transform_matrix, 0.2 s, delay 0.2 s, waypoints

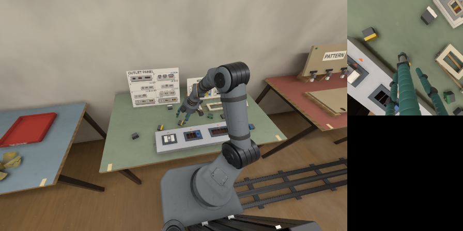R 520 2 72, 13 22 -97, 99 -4 13, 69. Base. Camera 15 156 761, 62 -11 -78, -17 -99 0
matrix: 0.014 0.991 0.132 0.520 0.975 -0.043 0.218 0.002 0.222 0.125 -0.967 0.072; gripper: 0.069
base: 0.000 0.000 0.000

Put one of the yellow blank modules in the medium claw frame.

matrix: 0.016 0.991 0.130 0.523 0.975 -0.044 0.218 0.011 0.222 0.124 -0.967 0.039
base: 0.000 -0.001 0.000
